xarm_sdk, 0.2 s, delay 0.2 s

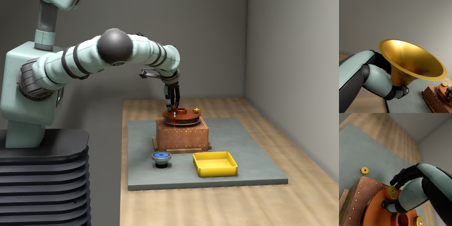R 493 -77 979, 0 0 -100, 41 91 0, 33, tips 13 16 104, 20 62 105, 5 62 105. L 498 304 1078, 0 -95 -31, -100 0 0, 28, tips 13 -18 104, 20 -59 105, 5 -60 105. Base. Camera 349 -1661 1363, 8 97 -25, 100 -9 -1
right.set_servo_cartesian([492.9, -77.0, 978.8, -179.9, -0.1, 155.5])
right.set_gripper_position(350)
right.move_thumb(12.9, 16.5, 104.1)
right.move_index(19.9, 62.1, 105.2)
right.move_middle(5.3, 62.4, 105.4)
left.set_servo_cartesian([498.3, 303.6, 1078.3, -179.3, -72.0, -90.6])
left.set_gripper_position(297)
left.move_thumb(12.7, -18.4, 104.2)
left.move_index(19.7, -58.7, 105.3)
left.move_middle(5.1, -59.6, 105.0)
base.move(0.0, 0.0, 0.0)

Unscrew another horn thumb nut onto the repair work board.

right.set_servo_cartesian([491.5, -76.0, 979.5, -180.0, 0.1, 150.4])
right.set_gripper_position(256)
right.move_thumb(12.6, 20.3, 104.0)
right.move_index(19.9, 57.1, 105.2)
right.move_middle(5.2, 56.7, 105.1)
left.set_servo_cartesian([497.7, 304.6, 1078.4, -179.4, -72.0, -90.5])
left.set_gripper_position(143)
left.move_thumb(14.6, -31.5, 101.1)
left.move_index(19.1, -51.6, 104.0)
left.move_middle(4.7, -54.0, 103.3)
